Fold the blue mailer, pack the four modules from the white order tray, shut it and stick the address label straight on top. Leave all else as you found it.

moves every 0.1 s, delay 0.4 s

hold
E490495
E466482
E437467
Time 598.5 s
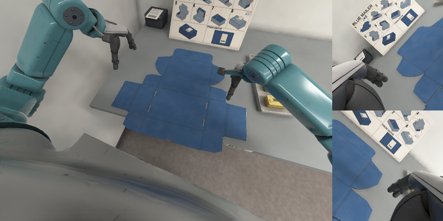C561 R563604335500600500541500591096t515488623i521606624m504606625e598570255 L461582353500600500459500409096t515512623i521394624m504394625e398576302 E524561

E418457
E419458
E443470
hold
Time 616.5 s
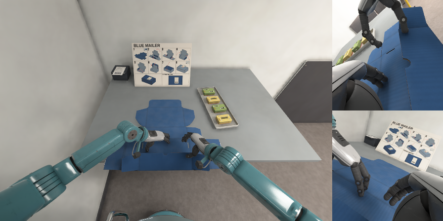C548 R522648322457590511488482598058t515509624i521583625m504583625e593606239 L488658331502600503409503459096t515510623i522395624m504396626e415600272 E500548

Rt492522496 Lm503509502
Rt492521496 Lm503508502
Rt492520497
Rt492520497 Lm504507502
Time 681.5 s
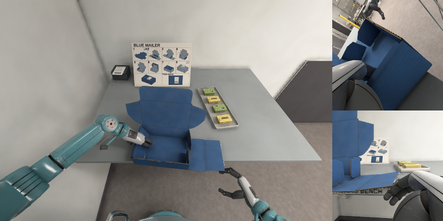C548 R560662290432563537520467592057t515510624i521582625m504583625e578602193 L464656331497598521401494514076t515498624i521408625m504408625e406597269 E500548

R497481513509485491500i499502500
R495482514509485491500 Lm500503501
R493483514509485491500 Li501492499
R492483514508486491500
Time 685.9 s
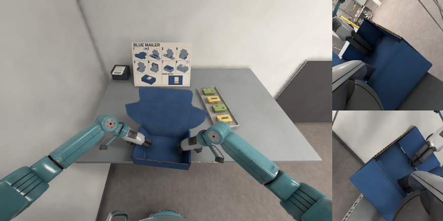C548 R527655321517597515402515512058t515510624i522583626m504583626e587603258 L464656331497598521401494514068t515492624i521410625m504408625e405597268 E500548

R509496501i500495500 L484498501t499521503m500500501
R510498500i500496499 L486499501t499520502i501494500
R512500499 L488500502i501499500
R513500499 L487500502
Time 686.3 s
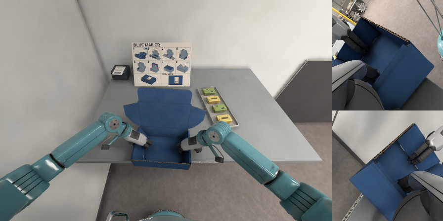C548 R527655321517597515402515512060t515510624i521585626m504585625e587603258 L464654329488597519402485512036t516469622i520418626m504417625e405596269 E500548

R511502499i500494500 L489502502i500505500m500504499
R508505500i500491500m499493500 L492504501i500507500m500506499
R504506500m499493500 L496505501i500508500m500507499
R504506500i500490500m500492500 L496505501i500509500m500508499
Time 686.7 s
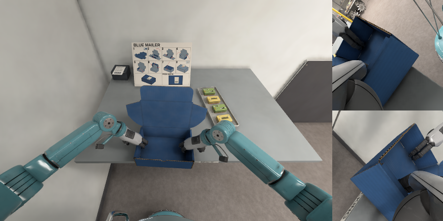C548 R531654321517597515402515512059t515510624i521585625m504585625e590602257 L459654329487597519402485512061t515489624i521412625m504413626e402595268 E500548

R504505500m500491500 L495504500i500510500
Ri500490500m500490500 L495503500i499511500m501509499
Ri500489500 Li499511500
Li500512500m501510499
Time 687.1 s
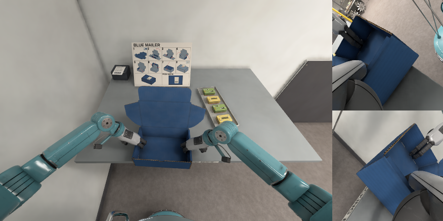C548 R532655320516597516402514512061t515510624i521586625m504587625e591602256 L457655330487597519402485512062t515489624i522412625m504413625e402595268 E500548

Rm500490499 Li500513499
R506503501501500499500t500505501i500497500m500497500 L496502501501499500500t500496500i500503500m500502500
R506503502504500502500t500511501i500499500m500499500 L497502502504499497500t500490500i500501500m500501500
R505503503507500504500t500512500i500499500 L498502503506499494500t500488500i499500500m500499500
R502504503509499505500t500511500i500499500m500499500 L500503503507499493500t500489500i500501500
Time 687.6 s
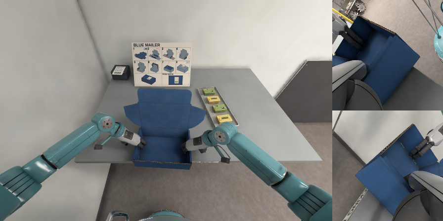C548 R532655320516597516402514511059t515510624i521585625m504585626e591602256 L457655329488597519402485512060t515489624i521413625m504415625e402595268 E500548

R500504504510499505500t500510500i500499500m500499500 L501504502508499493500t500491500
R499504504510499506500t500509500i499500500m500500499 L501504502509499492500t500491500
R499504503509499506500t500504500i500499500m500499499 L501505501508499492500t500491500
R499505503509499506500t500501499i500495500m500498500 L502505501508499492500t500501500i500503501m500502500
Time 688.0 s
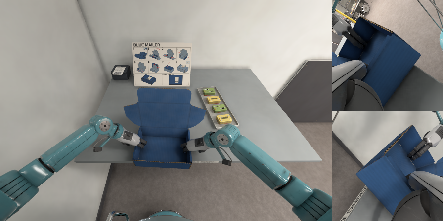C548 R533656321511597522401509512051t515521624i521587625m504587626e592602254 L458656330493597525401490510051t515480624i521413625m504414625e400596266 E500548

R499505503509499506500t500506497i500491500m500495500 L502506501508500492500t501498498i500508500m500504499
R499505503510499506500t501513495i500487499m500493499 L502505502509500492500t501491496i499512500m500506499
R499506503510499506500m500495499 L502506502509499492500t501487495i499512499m500506499
R499506502510498507500t501511497i500490499m500493499 L502507501509499492500t501488496i500511498m500507499
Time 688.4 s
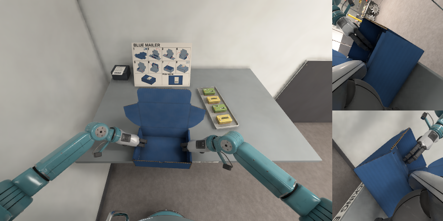C548 R531656323503594535401499511041t516530625i521586625m504586625e594603249 L459656332503594535400500507040t515469624i521413625m504414625e399598260 E500548

R499506502509498506500i500492499m500494499 L502507501508500493500t501491498i500508499m500507500
R499506503t500506499i500493499m500494500 L502507502i500506499
R498506503t500504499i500494499m500496500 L503506502t500496500i500505500m500504500
R497505504t500504499i499495499m500496500 L504506503t500495499i500505499m500504499
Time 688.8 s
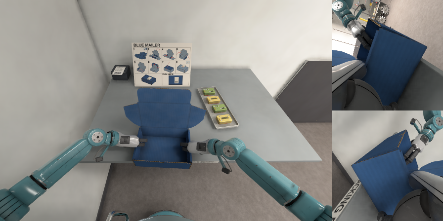C548 R530656325494588547401489510020t516541620i521574625m504580624e595603245 L461656333513588545401511506022t516460620i521426625m504421624e398600256 E500548

R497506505t500505499i499495499m500496500 L505507504t500494498i500505499m500504499
R498510504t500506498 L504510503t500493498m500504500
R498513503t500508498m500497500 L503514502i500504499
R498517502i500495499 L503517501t500492498i500504499m500502500
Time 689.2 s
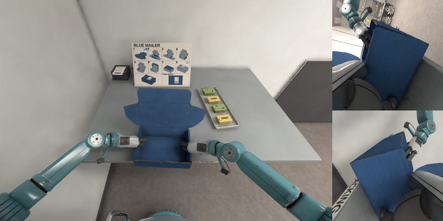C548 R528656327490585551402484508008t517547619i521567624m504572624e595603245 L463656334517585549402516507009t517455620i521433624m504427624e399601254 E500548

R498518502 L503519501
R499518503 L503519502m500501500
Lt501491497
R499517503
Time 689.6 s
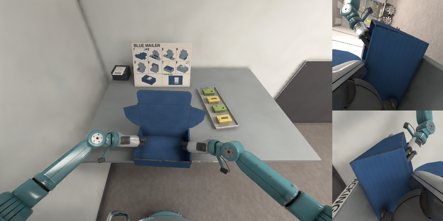C548 R528657328489585552402483508006t516546620i520565624m504568624e595604246 L463656336518585549402517507006t517455620i521435623m504432624e400601256 E500548

hold
hold
R499514502t501505498i500498500 L504514501503500503500
R499511502t500501500i500499500 L504510500503500504500
R499507502t500499500i500501500m500501500 L505506500504500505500
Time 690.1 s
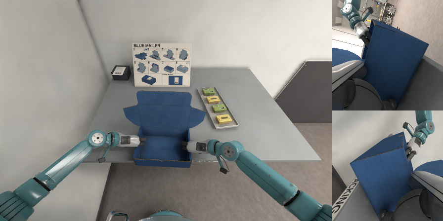C548 R528657328489585551402483508005t515546621i521565624m504568624e595604247 L463657336518586549402517506006t515455621i521436623m504433624e400601256 E500548

R500504502t500499500i500502500m500502500 L506503499504500505500t502490496i500506499m500503499
R500501502t500498500i500502500m500503500 L506499498504500505500
R500499501t500498500i500503500m500503500 L506497498503499505500t501489496
R499499500t500486502i500509501m500508501 L504497499t501488495i499506498m500502500
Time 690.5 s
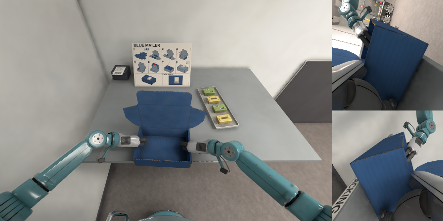C548 R528657327489586551402483508007t515545621i521565624m504568624e595603246 L463656335516586549401514506006t516454621i521435624m504432624e400601255 E500548

R499500500t500472502i500515501m500513501 Li499507498
Rt500467501i500519501m500517501 Lt500491497i499506499m500502500
Rt500476501i500517501m500516501 L501500500t500494498i500504499m500501500
Ri500509500m500509500 Li500505499
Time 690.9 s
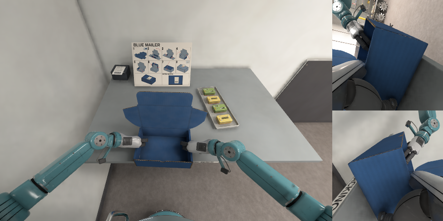C548 R528656327490585552402484507014t515541622i521568624m504571624e595603245 L464655333510585551400508506005t516454622i521435624m504434624e399601253 E500548

Ri500502500m500502500 L501500500t500493497
Ri500498500m500497500
Ri500497500
hold
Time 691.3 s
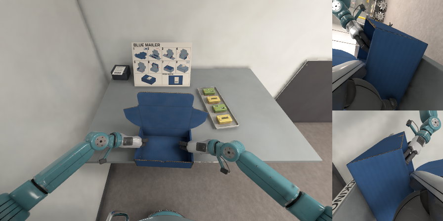C548 R528656327490585552402484507068t515508624i521590626m504591626e595603245 L464655333510585552400508506006t516455622i521434625m504433624e399601253 E500548

R500500499 L500500499
hold
R500500499
L500501500500500501500
hold
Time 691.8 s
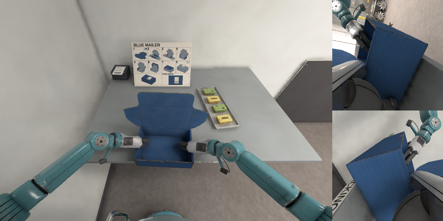C548 R528656327490585552402484507068t515505624i521588625m504589626e595603245 L464655333510585552400508506006t516454622i521434625m504433624e399601253 E500548

L500500500i500506498
R500490497
R501472492 L500502500
R503458487 L500503500
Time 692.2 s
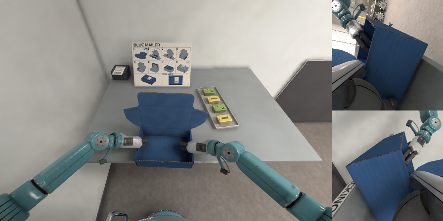C548 R528656327490585552402484507068t515505624i521588625m504589626e595603244 L464655333509585552400507506006t516454622i521434625m504433624e399601253 E500548

R503453486e514493491 L500503500
R513458489499504501500e515492489 L500502506
R530468495496510502500e519488485 L501502516501499500500t500492497m500502500
R542476498494515503500e523484483 L502501526501498500500t500490496i499507498m500503499
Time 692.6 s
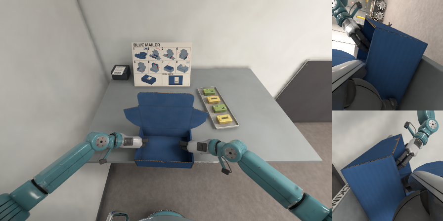C548 R528650325490585552402484507068t515505624i521588625m504589626e597602243 L464655333509585552400507506006t516454622i521434624m504433624e399601253 E500548

R546479500494517504500e523482482 L502501529t500492497m500503499
R546478501494517504500e522481483 L502501529501498501500t500493497i500506498m500503499
R545477501494517504500e520480484 L501501528501497501500t500491496i500507498
R544478501494517503500e518481485 L501501522t501489495i500507498m500504499
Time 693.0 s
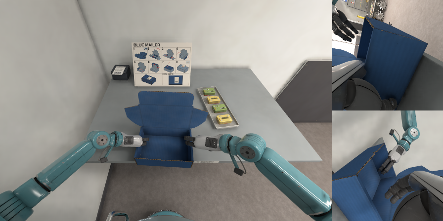C548 R534633321493586551402483514068t515505624i521588625m504589626e604598238 L464656336509585552400507506006t516454622i521434624m504433625e401601255 E500548

R543479501494517503500e515482486 L501500511t502487494i499508498m500505499
R540480501495517503500e513484487
R538481500495517504500e510487488 L500500500
R536484500494517504500e507490490
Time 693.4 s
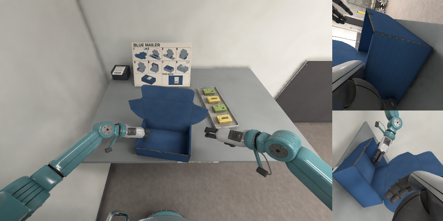C548 R554624320499590544410480539068t515505624i521588625m504589626e613590231 L465656348507585553400507503006t515455622i521435624m504432625e407600264 E500548

R534486500494517504500e504493491
R531489499494517503500e501496492
R527493497494517503500
R524497497495517503500
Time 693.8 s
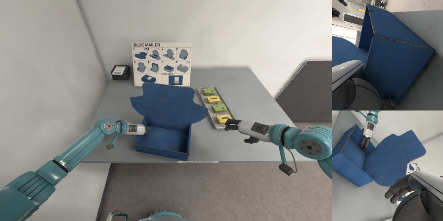C548 R571615320504593536424480561068t515505624i521588625m504589626e619583225 L466656351507584553400507502005t515454622i521436624m504432625e409600266 E500548

R521500496495517504500
R518504495495517504500
R515507494494517503500 Lt503492497i500504499m500503499
R512511493495517503500
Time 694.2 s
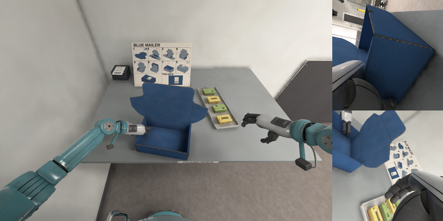C548 R586611318507596526445482581068t515505624i521588625m504589626e619582221 L465656351507584553400507502005t515454622i521436624m504432625e409600266 E500548

R509514492495517503500 Lt503491496
R506519491495517503500
R504522490495517503500 Lt503488495i500506499m500504499
R502525489495517503500 Lt503487494i500507498m500505498
